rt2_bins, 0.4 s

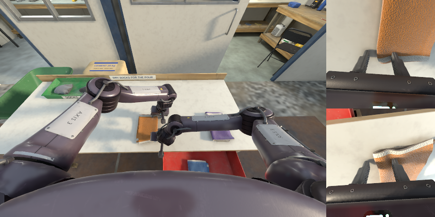R 381 36 844, 33 25 -91, -6 97 24, 48. L 533 45 843, 15 26 -95, -7 96 26, 47. Base. Head 0 54. Camera 129 -1 1510, 58 0 -82, 0 -100 0

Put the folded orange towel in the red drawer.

0 128 130 128 133 128 128 171 128 129 128 133 128 128 171 128 128 128 128 128
